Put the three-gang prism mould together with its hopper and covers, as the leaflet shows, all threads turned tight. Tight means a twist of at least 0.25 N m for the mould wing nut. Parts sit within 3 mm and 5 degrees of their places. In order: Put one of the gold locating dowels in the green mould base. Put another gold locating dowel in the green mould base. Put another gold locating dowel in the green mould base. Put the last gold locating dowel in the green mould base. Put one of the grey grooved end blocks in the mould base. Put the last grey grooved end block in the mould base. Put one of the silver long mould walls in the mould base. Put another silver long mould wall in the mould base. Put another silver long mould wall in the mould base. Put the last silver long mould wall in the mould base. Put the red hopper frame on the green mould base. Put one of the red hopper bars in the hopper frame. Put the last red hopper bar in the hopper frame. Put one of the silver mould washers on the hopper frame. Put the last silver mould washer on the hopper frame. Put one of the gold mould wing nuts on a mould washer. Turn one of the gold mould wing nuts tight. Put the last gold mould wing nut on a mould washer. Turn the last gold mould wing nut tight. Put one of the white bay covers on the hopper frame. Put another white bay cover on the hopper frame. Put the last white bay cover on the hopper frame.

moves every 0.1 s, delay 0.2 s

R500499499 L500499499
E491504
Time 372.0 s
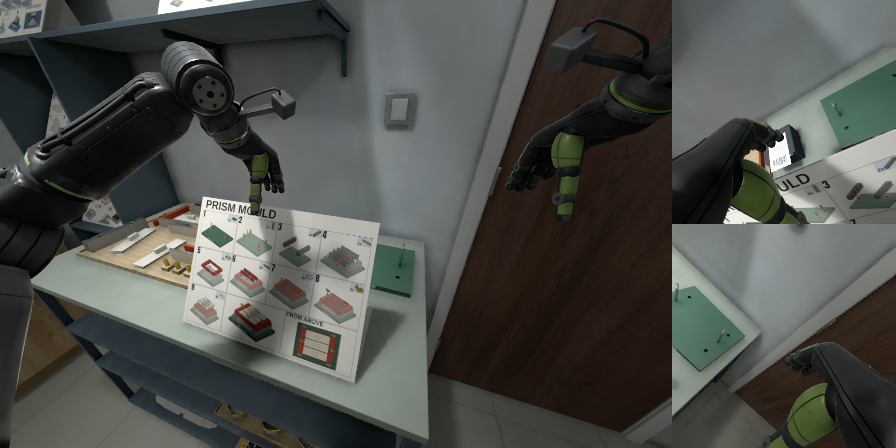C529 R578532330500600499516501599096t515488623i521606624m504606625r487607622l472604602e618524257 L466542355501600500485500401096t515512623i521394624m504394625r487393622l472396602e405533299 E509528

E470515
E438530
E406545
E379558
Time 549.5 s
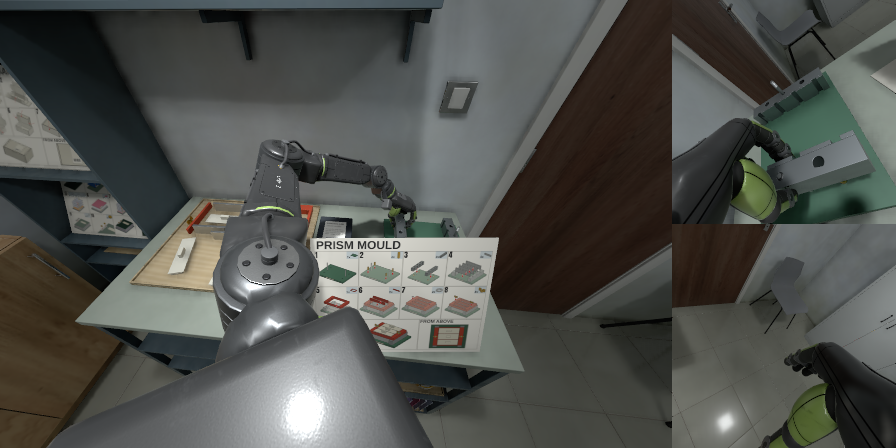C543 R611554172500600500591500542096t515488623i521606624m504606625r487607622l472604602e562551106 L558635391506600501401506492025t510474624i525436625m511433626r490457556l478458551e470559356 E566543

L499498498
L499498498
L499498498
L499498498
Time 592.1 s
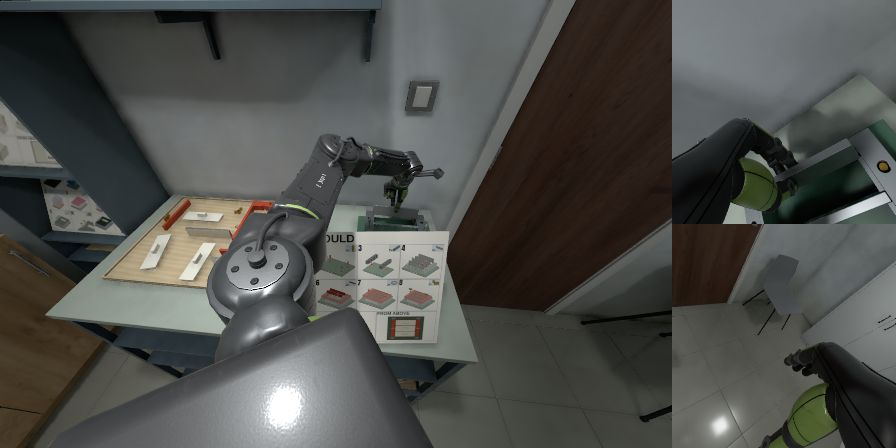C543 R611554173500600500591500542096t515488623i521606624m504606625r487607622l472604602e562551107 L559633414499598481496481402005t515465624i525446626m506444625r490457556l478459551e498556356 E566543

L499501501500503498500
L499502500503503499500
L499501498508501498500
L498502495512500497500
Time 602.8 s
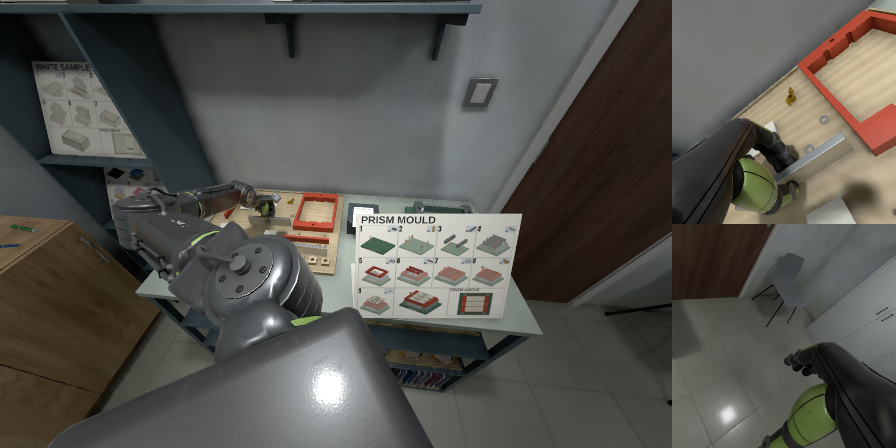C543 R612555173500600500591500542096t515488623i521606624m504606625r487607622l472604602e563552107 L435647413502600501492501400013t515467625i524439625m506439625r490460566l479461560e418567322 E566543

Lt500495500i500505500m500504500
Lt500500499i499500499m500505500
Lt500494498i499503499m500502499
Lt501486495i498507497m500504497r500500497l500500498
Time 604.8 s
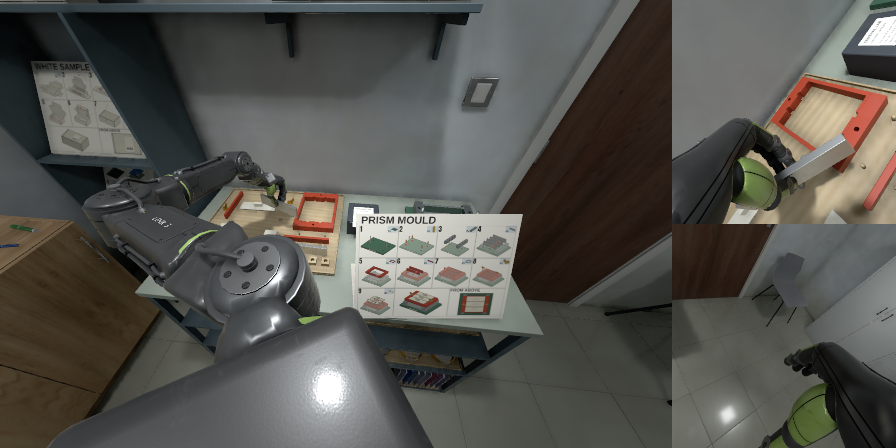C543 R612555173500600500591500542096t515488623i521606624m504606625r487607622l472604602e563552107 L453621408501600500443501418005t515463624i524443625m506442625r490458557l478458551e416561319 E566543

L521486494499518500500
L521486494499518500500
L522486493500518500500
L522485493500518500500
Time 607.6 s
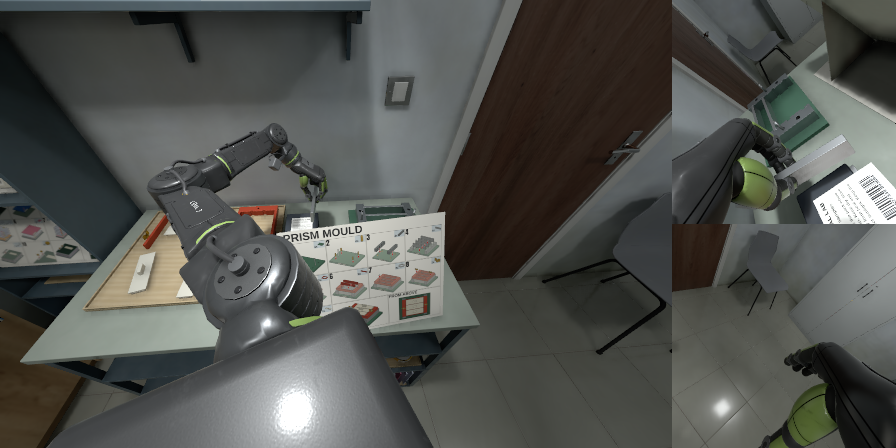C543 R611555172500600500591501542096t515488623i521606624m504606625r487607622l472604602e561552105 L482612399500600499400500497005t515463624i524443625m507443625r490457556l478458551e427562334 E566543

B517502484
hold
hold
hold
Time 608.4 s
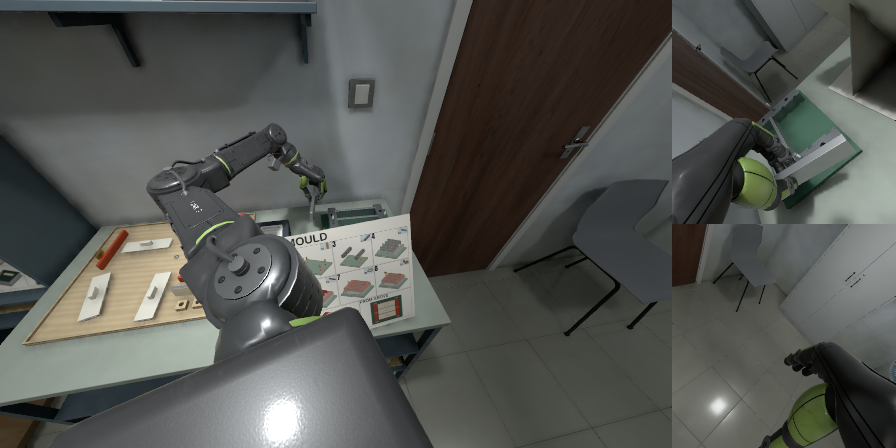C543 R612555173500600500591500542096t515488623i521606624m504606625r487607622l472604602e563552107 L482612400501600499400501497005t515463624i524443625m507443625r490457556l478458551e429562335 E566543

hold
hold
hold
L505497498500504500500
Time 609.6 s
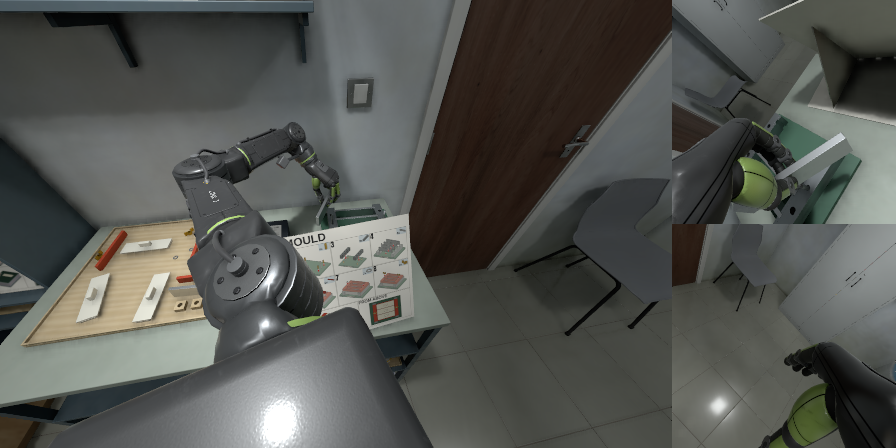C543 R612555173500600500591500542096t515488623i521606624m504606625r487607622l472604602e562552107 L495613396500600499407501536005t515463624i523443626m506443624r490457556l478458551e439559344 E566543

L520500493501518500500
L520500493500518500500
L520501493500518500500
L520502493500518500500
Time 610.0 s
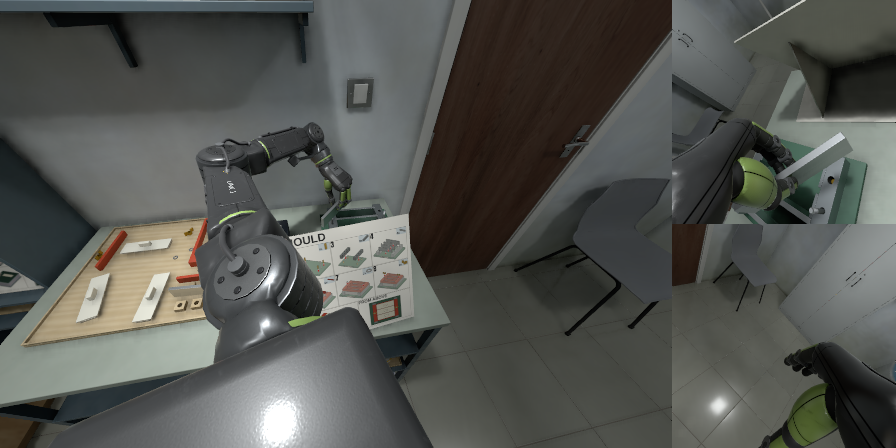C543 R612555173500600500591500542096t515488623i521606624m504606625r487607622l472604602e562552107 L504614394500600500420500560005t515463624i523443626m506443624r490457556l478458551e448556350 E566543

L520502493500518500500
L520503493500518500500
L520503493500518500500
L520504492500519500500
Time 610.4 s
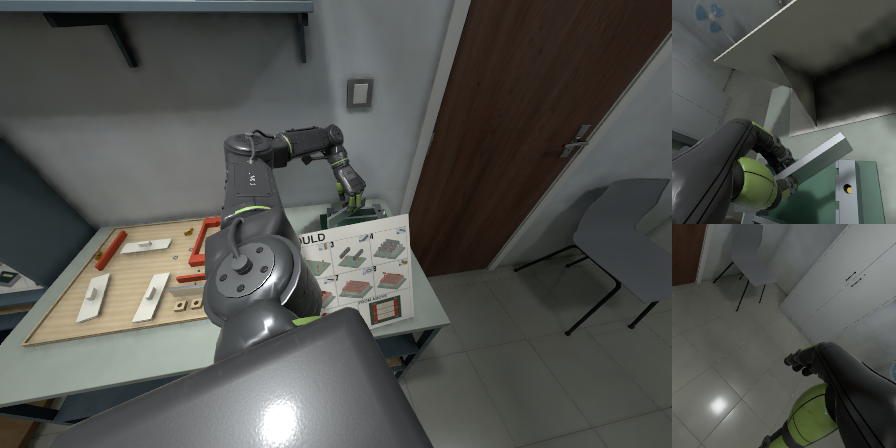C543 R611555173500600500591500542096t515488623i521606624m504606625r487607622l472604602e562552107 L513617391500600500440500580005t515463624i523443626m506443624r490457556l478458551e460553354 E566543

L520505492500518500500
L519505493501518500500e532498505
L519505493501518500500e531497504
L518509493500517500500e530502503
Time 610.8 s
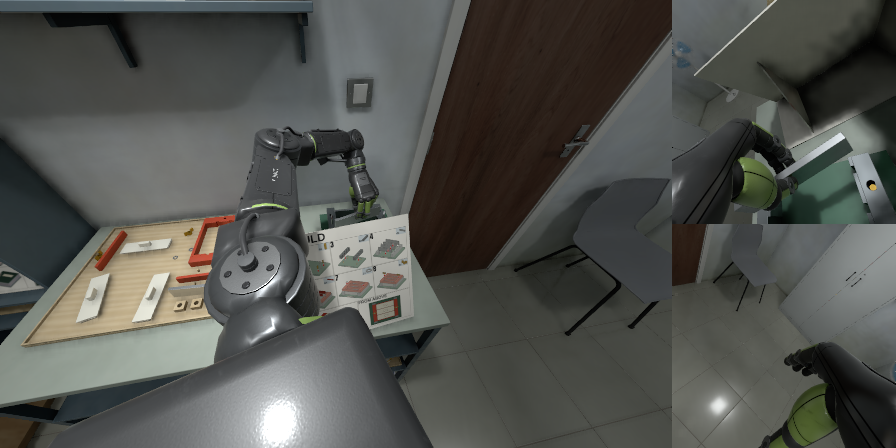C543 R611555173500600500591500542096t515488623i521606624m504606625r487607622l472604602e562552107 L521620388500600500465500594005t515463624i523443626m506443624r490457556l478458551e473552357 E566543

Re500500500 L516515494500515500500e529510501
L510518495500510500500
L503517497
L499509499
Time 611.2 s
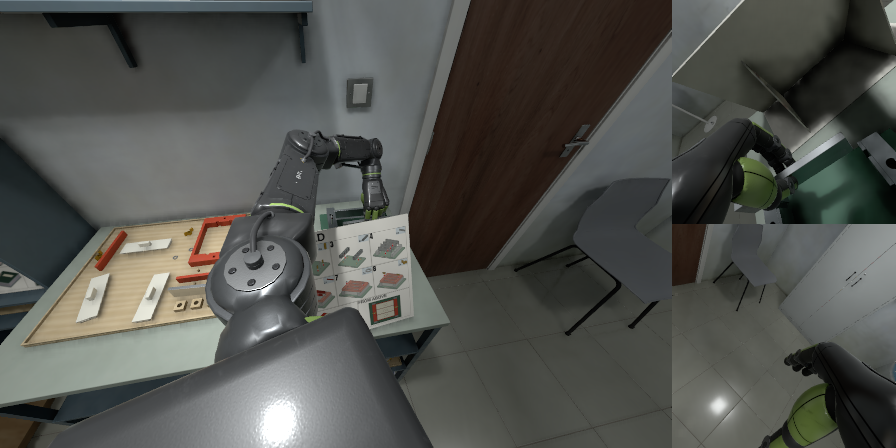C543 R611555173500600500591500542096t515488623i521606624m504606625r487607622l472604602e562552107 L528627386500600500486500599005t515463624i523443626m506443624r490457556l478458551e485555358 E566543

hold
hold
hold
hold
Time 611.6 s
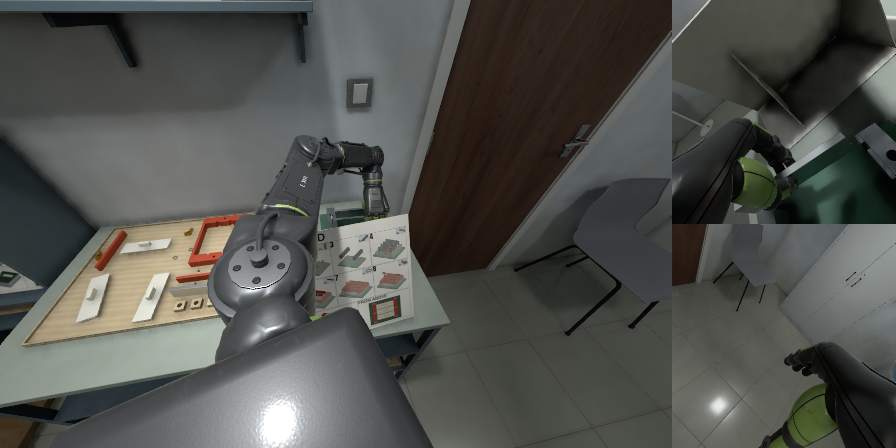C543 R611555173500600500591500542096t515488623i521606624m504606625r487607622l472604602e562552107 L528630386500600500486500599005t515463624i523443626m506443624r490457556l478458551e486557358 E566543

hold
Lt501481493m499508496
L499496498
hold
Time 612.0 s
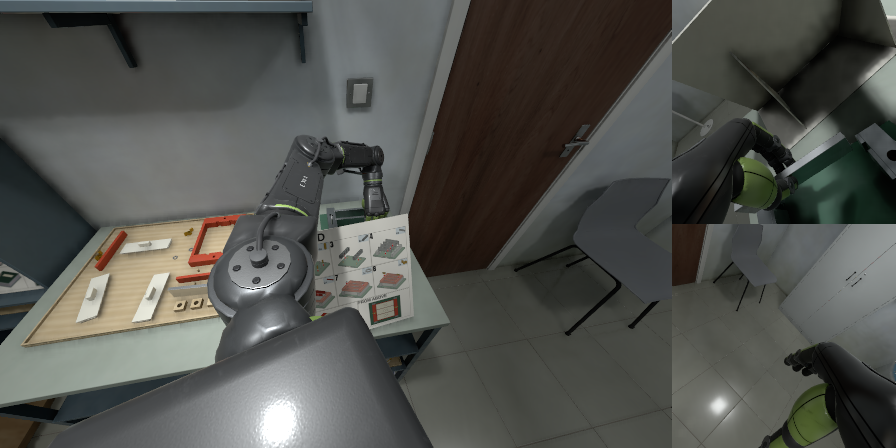C543 R611555173500600500591500542096t515488623i521606624m504606625r487607622l472604602e562552107 L528630386500600500486500599005t515463624i523443626m506443624r490457556l478458551e486557358 E566543

hold
hold
L495498498506501499500
L490500497512501499500
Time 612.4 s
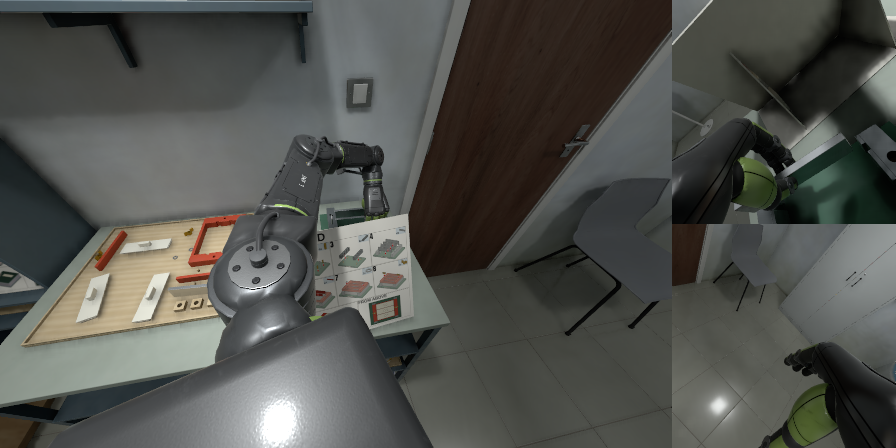C543 R611555173500600500591500542096t515488623i521606624m504606625r487607622l472604602e562552107 L528630386500600501486499599005t515463624i523443626m506443624r490457556l478458551e485557358 E566543

L488501496513500498500
L490501496512500498500
L494501497507500498500
L499501498
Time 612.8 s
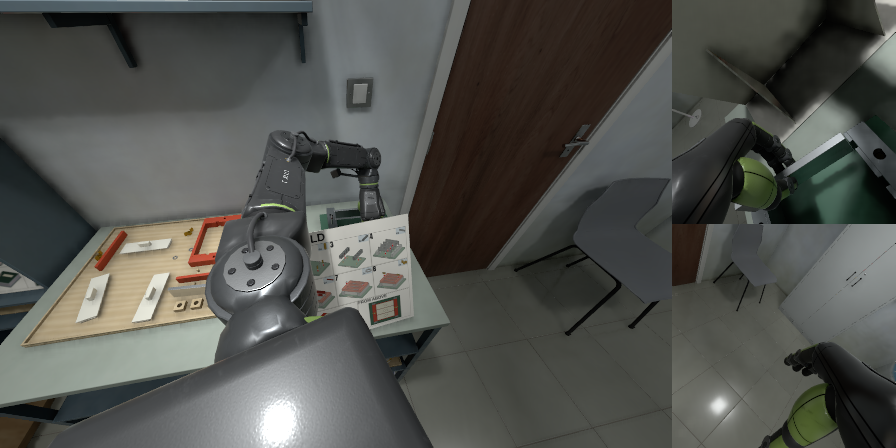C543 R611555173500600500591500542096t515488623i521606624m504606625r487607622l472604602e562552107 L524632386502598518487482598005t515463624i523443626m506443625r490457556l478458551e472554357 E566543

L501501498500498500500
L501501497500497501500
L499501497500498502500
L498501498500499504500
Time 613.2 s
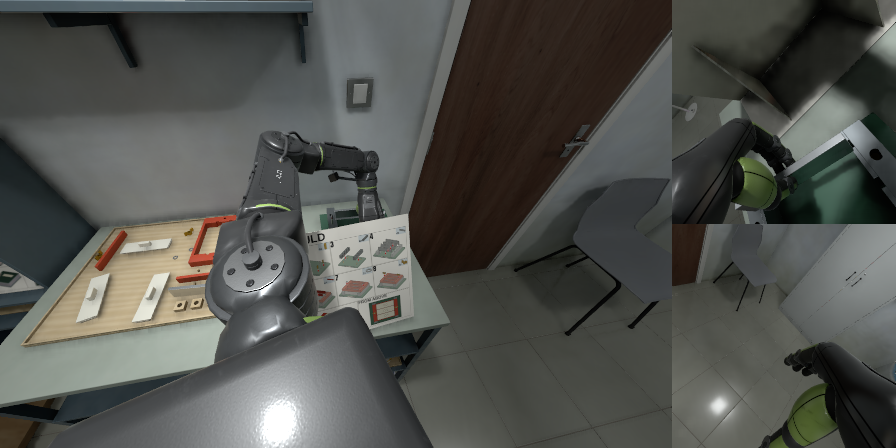C543 R611555173500600500591500542096t515488623i521606624m504606625r487607622l472604602e562552107 L524634385502598520484481597005t515463624i523443626m506443625r490457556l478458551e470554357 E566543

L499500498500501503500
L500500497499503501500
L499500498496503500500
L499500501492502500500
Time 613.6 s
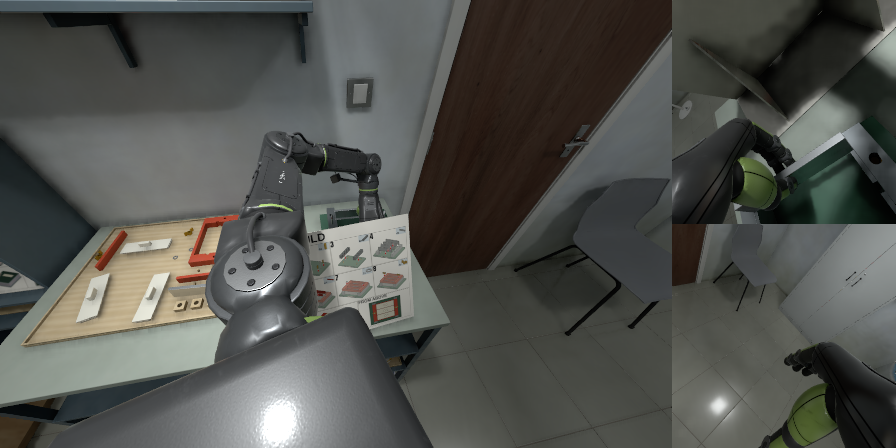C543 R611555173500600500591500542096t515488623i521606624m504606625r487607622l472604602e562552107 L524635385498598519486481597005t515463624i523443626m506443625r490457556l478458551e473554357 E566543

L499500504488500500500
L500501505487499500500
L500501503491500500500
hold
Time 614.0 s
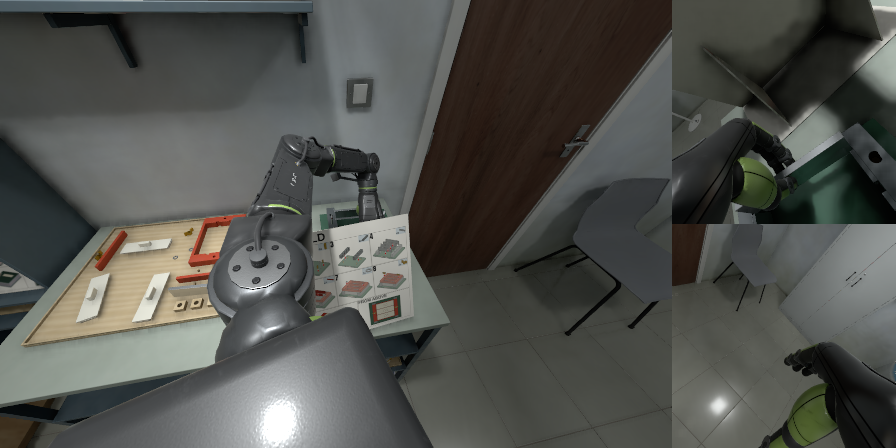C543 R611555173500600500591500542096t515488623i521606624m504606625r487607622l472604602e562552107 L524636386498600501487499599005t515463624i523443626m506443625r490457556l478458551e483558358 E566543

hold
hold
hold
hold
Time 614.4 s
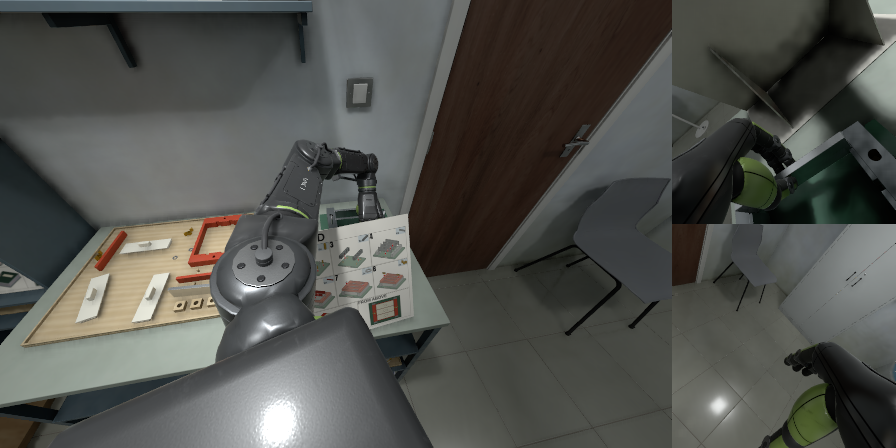C543 R611555173500600500591500542096t515488623i521606624m504606625r487607622l472604602e562552107 L524637386499600500487500599005t515463624i523443626m506443625r490457556l478458551e485559358 E566543

L500503500498500500500
L500508501497500500500
L500511500498500500500
L499511499
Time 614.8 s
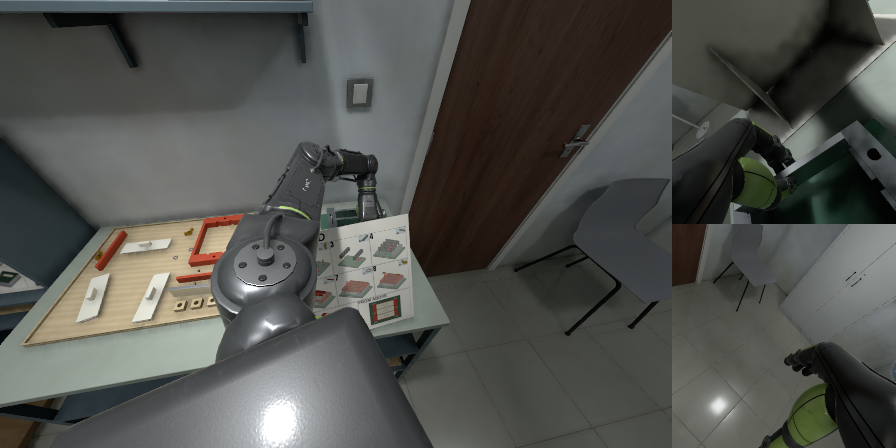C543 R611555173500600500591500542096t515488623i521606624m504606625r487607622l472604602e562552107 L524640387499600497487503599005t515463624i523443626m506443625r490457556l478458551e488562357 E566543

L499508499
L499504499
L499501499
hold
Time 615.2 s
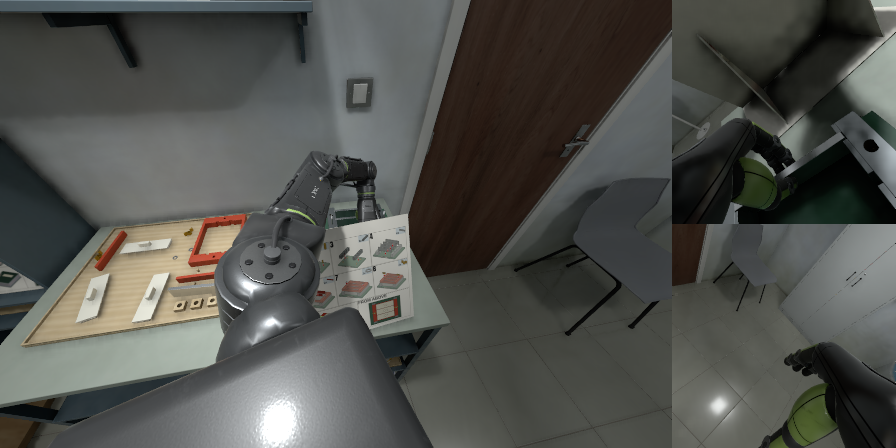C543 R611555173500600500591500542096t515488623i521606624m504606625r487607622l472604602e562552107 L524644387498600497487503599005t515463624i523443626m506443624r490457556l478458551e491566356 E566543

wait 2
L500500499t500491497i500505498m500504498
Lt500501500i500501500m500501500
Lt500502500i500498500m500498500
Lt500504500i500496500m500496500
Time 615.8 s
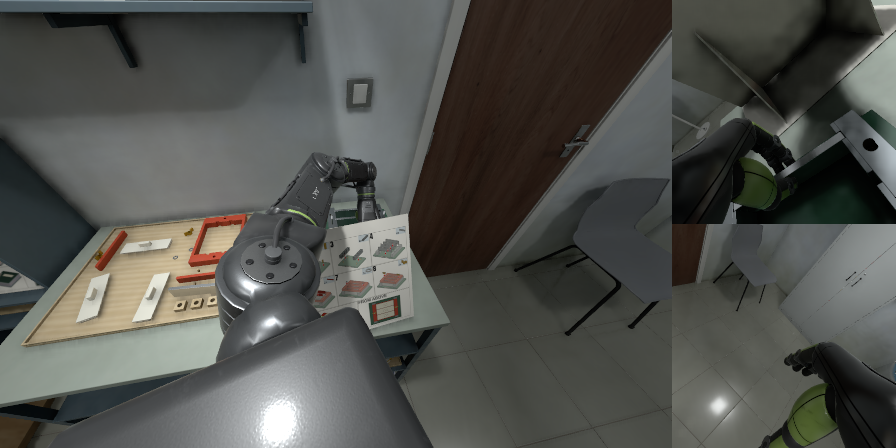C543 R611555173500600500591500542096t515488623i521606624m504606625r487607622l472604602e562552107 L524644387499600497487503599007t515465625i524442626m506442625r490457556l478458551e492566357 E566543

L499500499t500508500i500491500m500491500r500501502l500501501
Lt500508500m500493501r500503503l500502504
Lt500505500i500496500m500496501r500502506l500501503
Lt500501500r500501504l501501506
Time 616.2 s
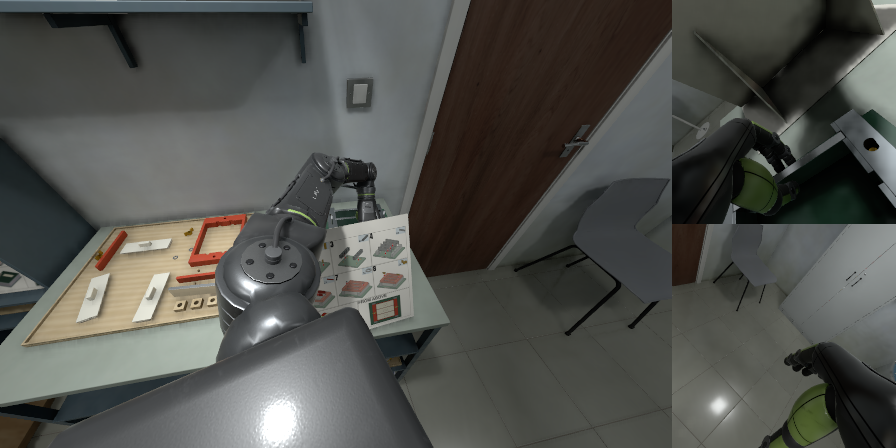C543 R611555173500600500591500542096t515488623i521606624m504606625r487607622l472604602e562552107 L524644387498600497487503599022t515471625i524434626m506435625r490459558l478460553e491566357 E566543

L499495499m501500500
L499491499r500500502
L499486500r500500502l500500502
L499483500r500500502
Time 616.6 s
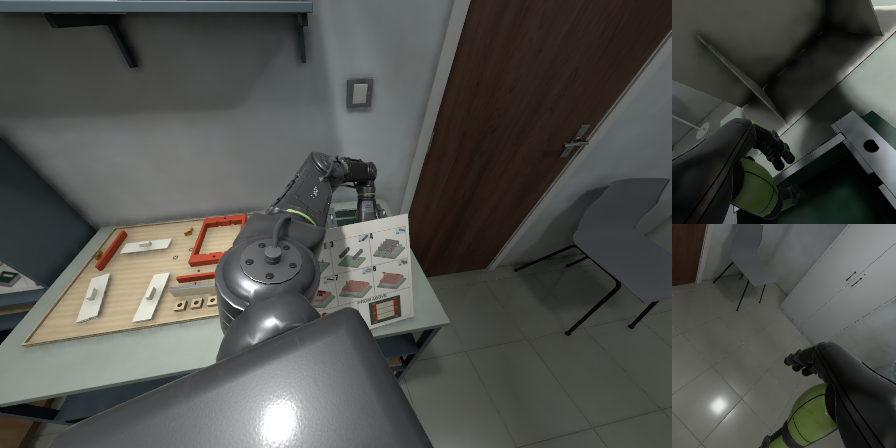C543 R611555173500600500591500542096t515488623i521606624m504606625r487607622l472604602e562552107 L524642387498600497487503599024t515473625i524434626m507434625r490460563l479461559e490565357 E566543

L500477499r500500502
L500469499r500500502
L499468499r500500502
L499474499
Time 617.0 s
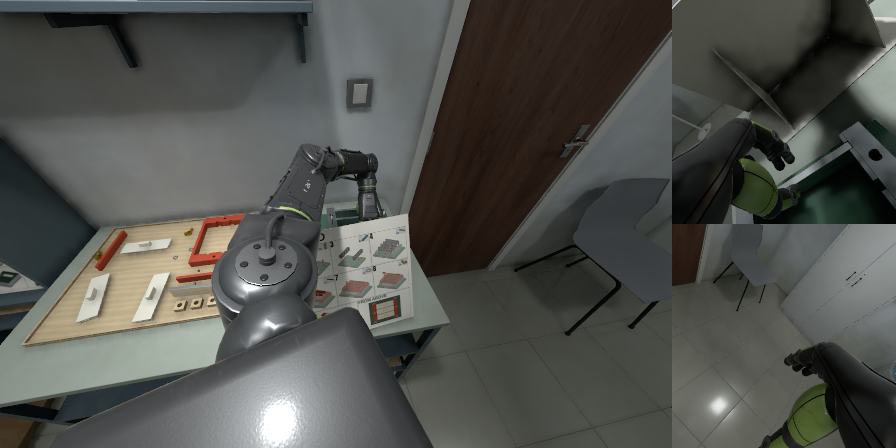C543 R611555173500600500591500542096t515488623i521606624m504606625r487607622l472604602e562552107 L524633387499600497487503599024t515472625i524434626m507434625r490460565l479461560e486560358 E566543

L499483499
hold
hold
hold
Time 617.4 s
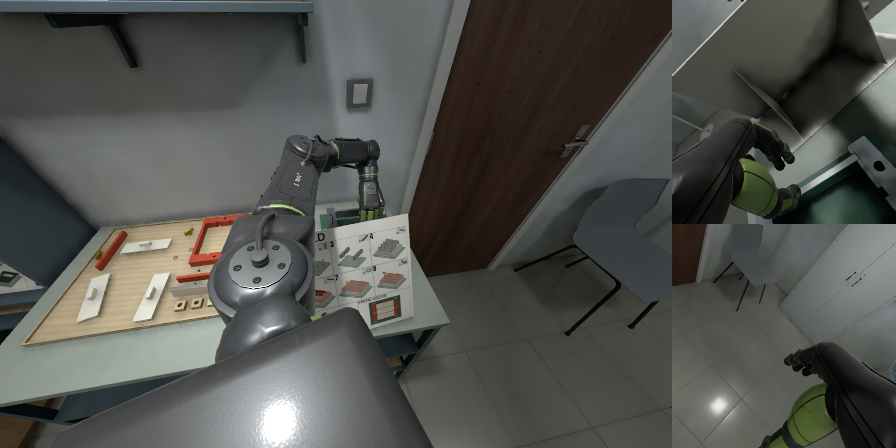C543 R611555173500600500591500542096t515488623i521606624m504606625r487607622l472604602e562552107 L524625387499600497487503599024t515472625i524434626m507434625r490460566l479461560e483557358 E566543

hold
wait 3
B499501505
B494503518
B488505535
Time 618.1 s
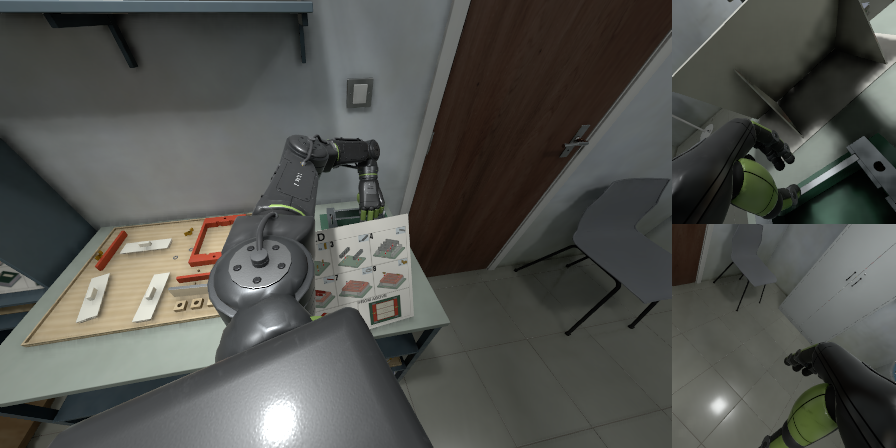C543 R611555173500600500591500542096t515488623i521606624m504606625r487607622l472604602e562552107 L524626387498600497487503599024t515472625i524434626m507434625r490460566l479461560e483557358 E566543

L496499500500499499500 B484506550
B481507558
B480508559
B483507553
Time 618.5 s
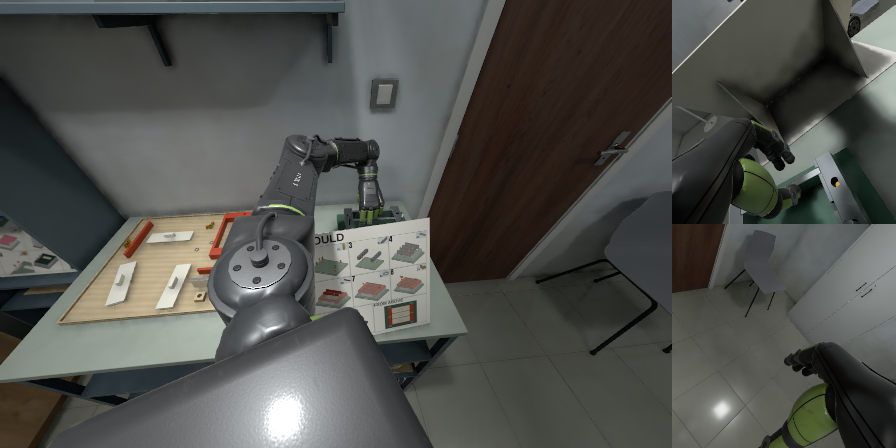C543 R611555172500600500591500542096t515488623i521606624m504606625r487607622l472604602e563552108 L523626387499600497487503599024t515472625i524434626m507434625r490460566l479461560e477556358 E566543

B487505540
B493503522
hold
hold
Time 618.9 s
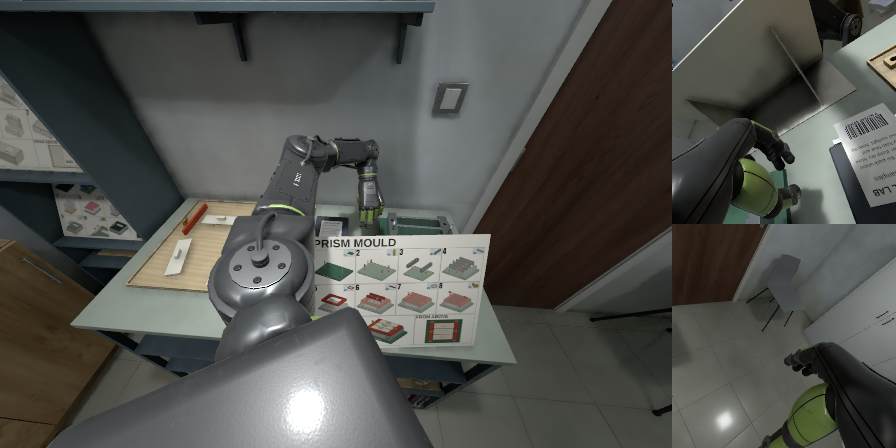C543 R612555173500600500591500542096t515488623i521606624m504606625r487607622l472604602e563552107 L524626387499600497487503599024t515472625i524434626m507434625r490460566l479461560e483557358 E566543

hold
hold
hold
hold
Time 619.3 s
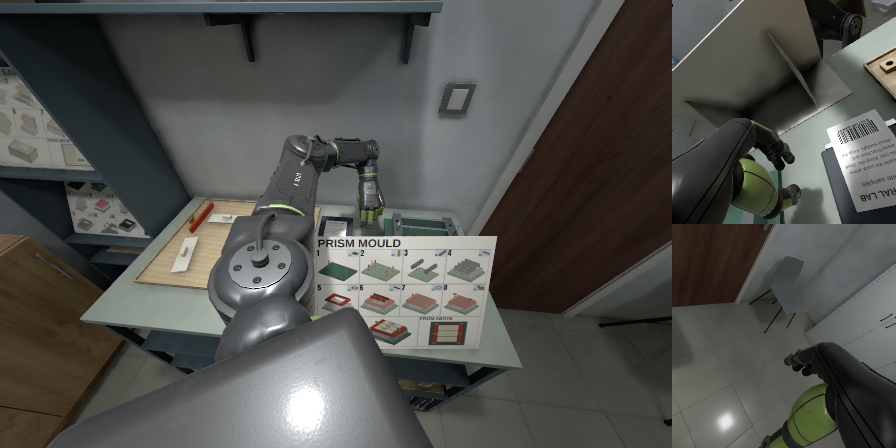C543 R611555173500600500591500542096t515488623i521606624m504606625r487607622l472604602e562552107 L524626387499600497487503599024t515472625i524434626m507434625r490460566l479461560e482557358 E566543

hold
hold
hold
L488498500501501500500
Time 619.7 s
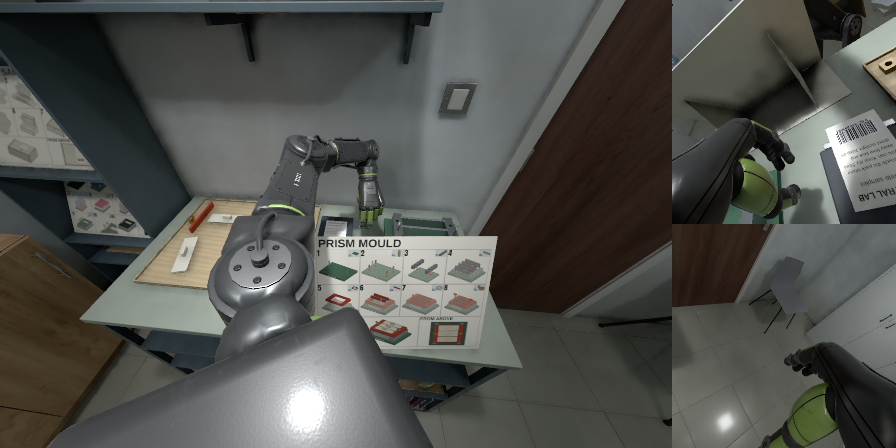C543 R611555173500600500591500542096t515488623i521606624m504606625r487607622l472604602e562552107 L524626387499600497487503599024t515472625i524434626m507434625r490460566l479461560e483557358 E566543

L474497501502503500500
L460496500504504500500
L452496499505505500500
L447497496505506500500
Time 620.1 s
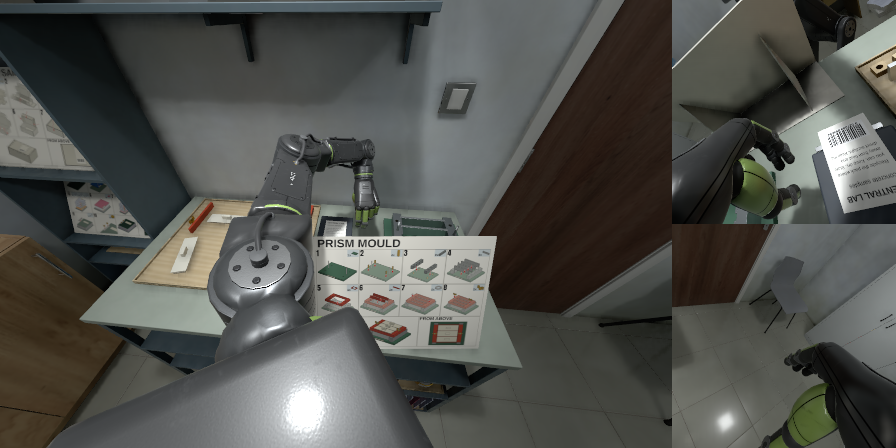C543 R611555173500600500591500542096t515488623i521606624m504606625r487607622l472604602e562552107 L516625387499600499490501599024t515472625i524434626m507434625r490460566l479461560e472555357 E566543

L447498493504506500500
L448499489504506500500
L449499486504506500500
L450500481504505500500e453504473
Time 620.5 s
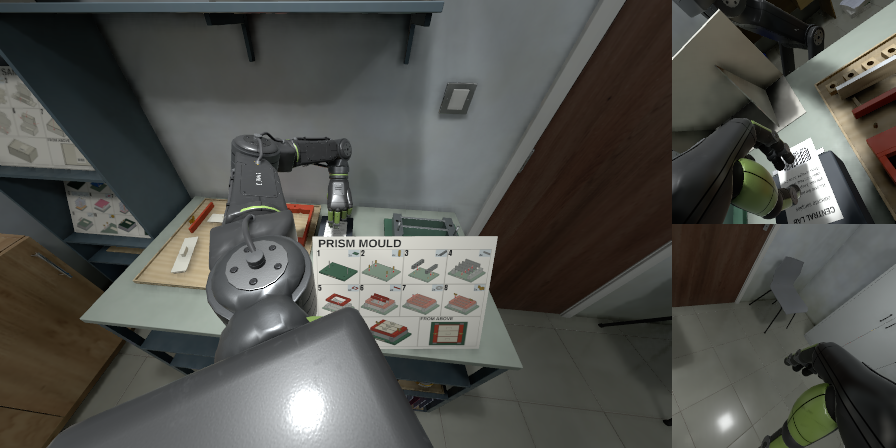C543 R611555173500600500591500542096t515488623i521606624m504606625r487607622l472604602e562552107 L491625385500600508499492600024t515472625i524434626m507434625r490460566l479461560e451555351 E566543

L452502477504505500500e453505469
L454503473503504500500e457503467
L456503470503504500500e460500464
L458504468503504500500e462499460
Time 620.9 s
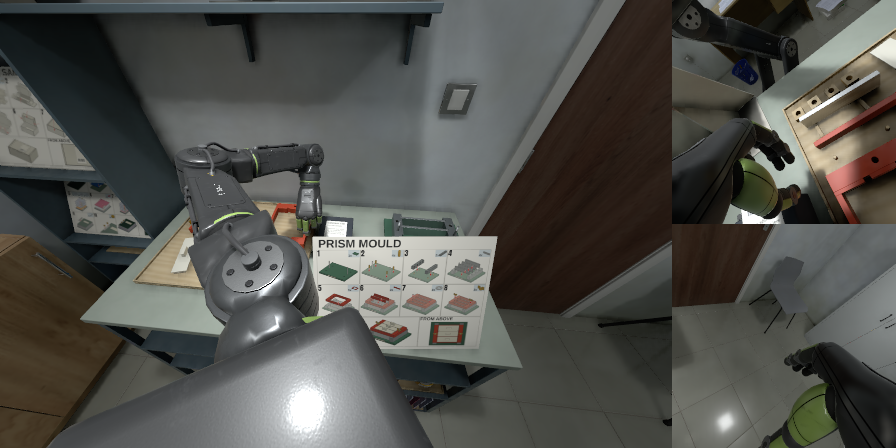C543 R611555173500600500591500542096t515488623i521606624m504606625r487607622l472604602e562552107 L472626377501599514506486599024t515472625i524434626m507434625r490460566l479461560e431556338 E566543

L459506467503504500500
L463510469502504500500
L468514474502504500500
L481518484e489502481
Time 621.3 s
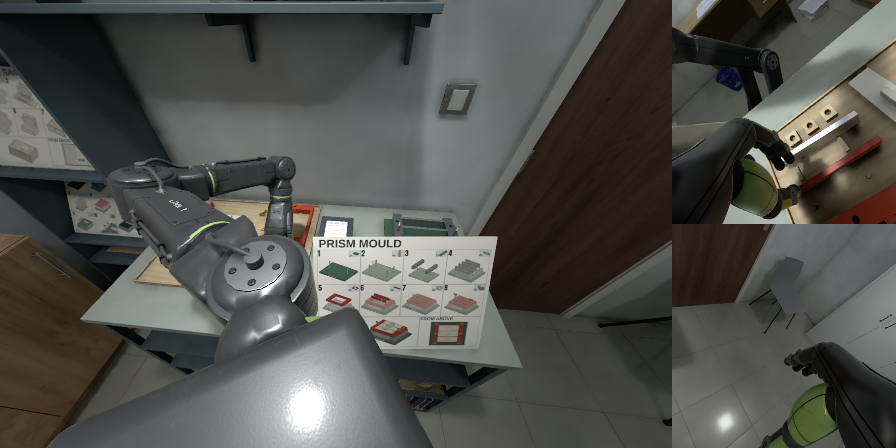C543 R612555173500600500591500542096t515488623i521606624m504606625r487607622l472604602e563552107 L454629363502598519512481597024t515472625i524434626m507434625r490460566l479461560e416555321 E566543

L493518494e497507494
L499511499500500500500e500503500
Le500500500
hold
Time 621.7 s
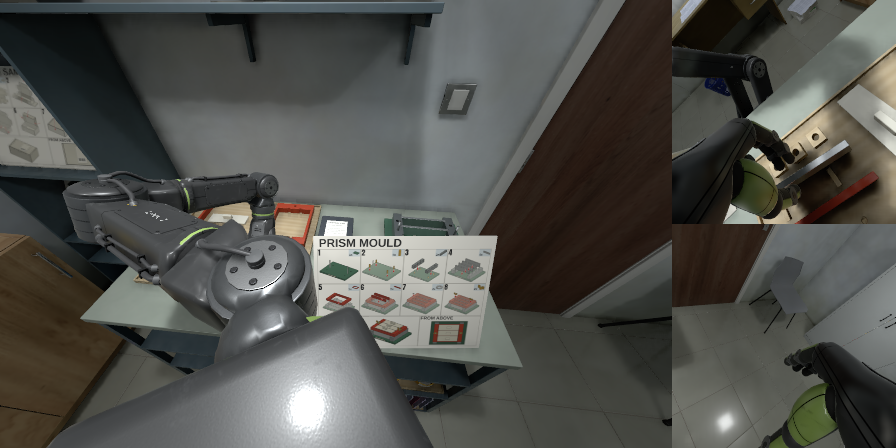C543 R612555173500600500591500542096t515488623i521606624m504606625r487607622l472604602e563552107 L446637357503598521515479597024t515472625i524434626m507434625r490460566l479461560e414556316 E566543

hold
L501499500
hold
L502500501
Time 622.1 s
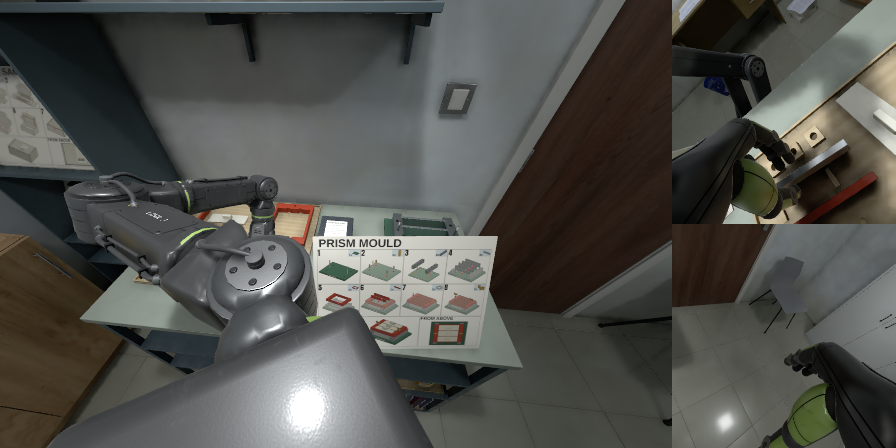C543 R612555173500600500591500542096t515488623i521606624m504606625r487607622l472604602e563552107 L446636357503598521515479597024t515472625i524434626m507434625r490460566l479461560e413556316 E566543

L502500502
hold
hold
hold
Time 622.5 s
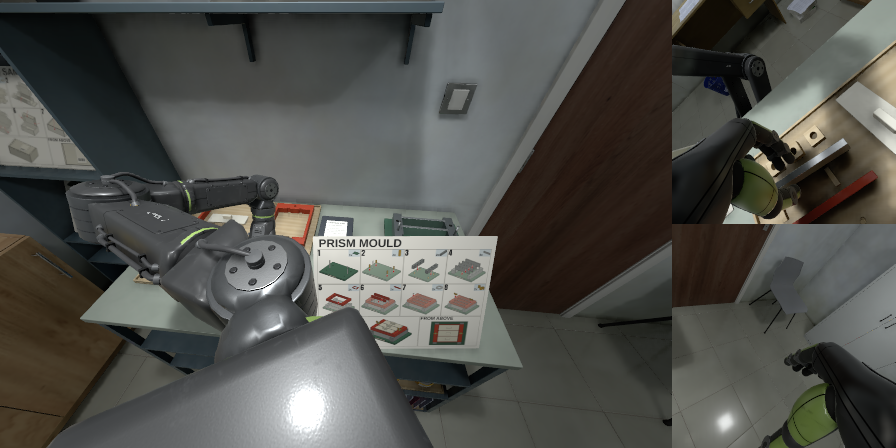C543 R612555173500600500591500542096t515488623i521606624m504606625r487607622l472604602e563552107 L447636358503598521515479597024t515472625i524434626m507434625r490460566l479461560e414556316 E566543

L501506497
L501512495499499500500
L501515497
L501516499
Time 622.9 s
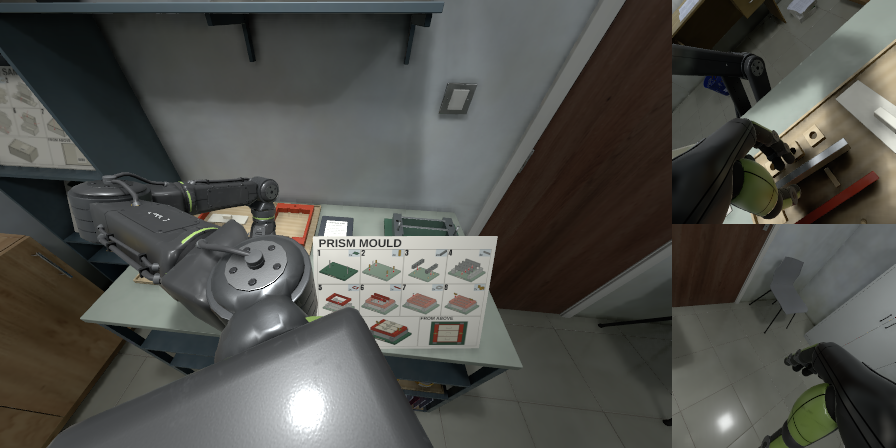C543 R612555173500600500591500542096t515488623i521606624m504606625r487607622l472604602e563552107 L447639357503598520514480597024t515472625i524434626m507434625r490460566l479461560e414557317 E566543

L501515500
L501512500
hold
L500501500
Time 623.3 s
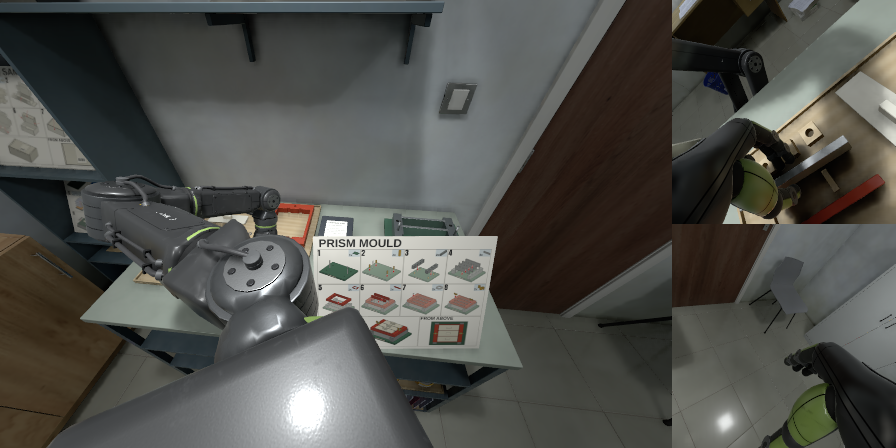C543 R612555173500600500591500542096t515488623i521606624m504606625r487607622l472604602e563552107 L447646356503598520514480597024t515472625i524434626m507434625r490460566l479461560e415558319 E566543

hold
hold
Lt500494500i500506500m500505500
hold
Lt500494500i500507500m500505500
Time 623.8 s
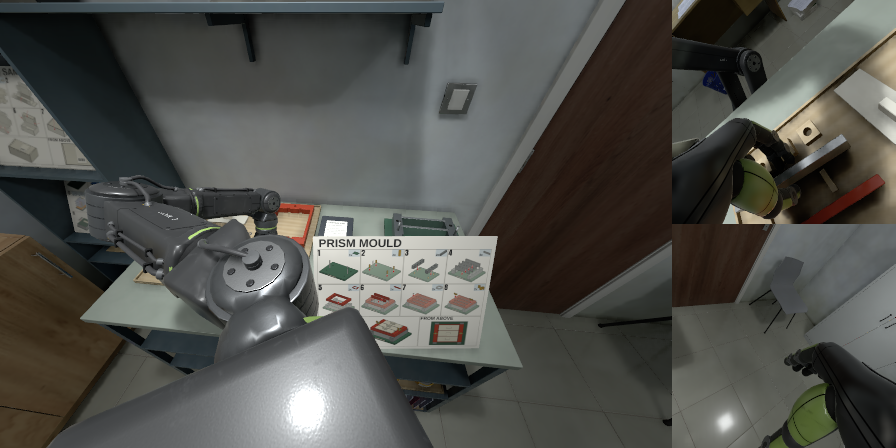C543 R612555173500600500591500542096t515488623i521606624m504606625r487607622l472604602e563552107 L447646356503598520514480597018t515470625i524437626m507437625r490460566l479461560e415559319 E566543

Lt500495500i500507500m500505500
Lt500495500i500507500m500505500
Lt500499500i500502499m500505500
Lt500497499i499503499m500501500
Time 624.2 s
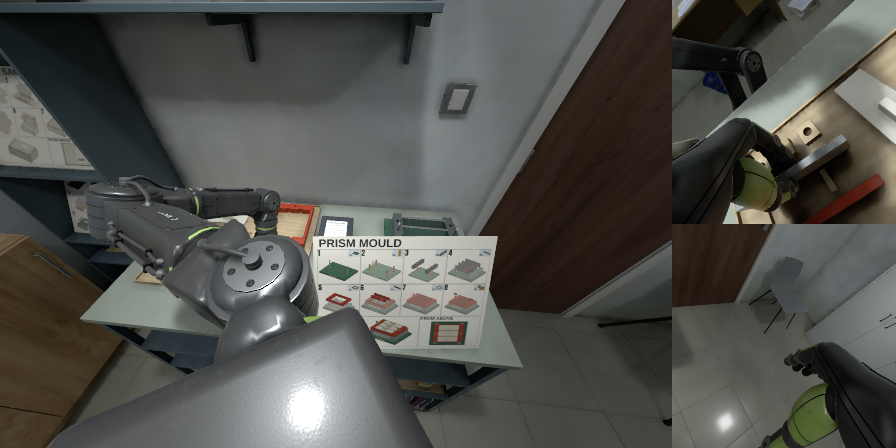C543 R612555173500600500591500542096t515488623i521606624m504606625r487607622l472604602e563552107 L447646356503598520514480597008t515465625i524443627m507442626r490460566l479461560e415559319 E566543

Lt501490497i498507498m499503498r500500499l500500499
Lt502482494i498511497m499507496r500500497l500500497
Lt503477491i497513495m499510495l501500497
L501497501r500500497
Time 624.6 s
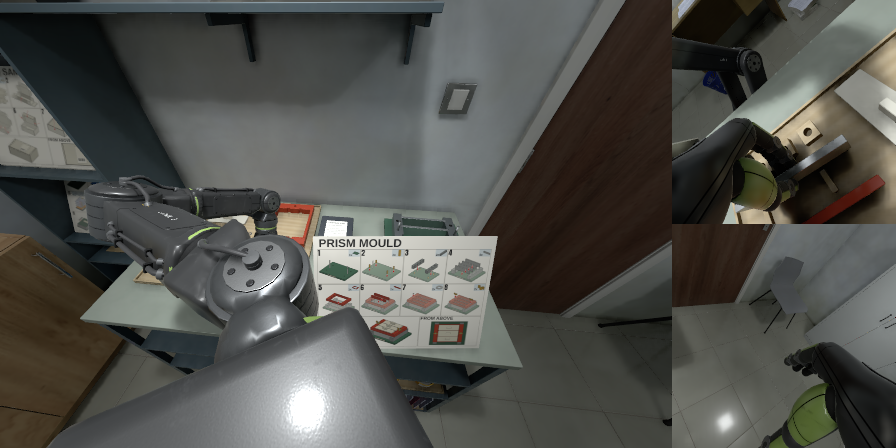C543 R612555173500600500591500542096t515488623i521606624m504606625r487607622l472604602e563552107 L447646356503598520514480597006t515465625i524444626m506443625r490460565l478461558e415559319 E566543

L502487501t502479492m499508496r500500497l501499498
L504475503500498500500i498513495m499509495l500500498e497497495
L512467511500493500500r500500497l500500498
L521463522500488500500r500500497l500500498
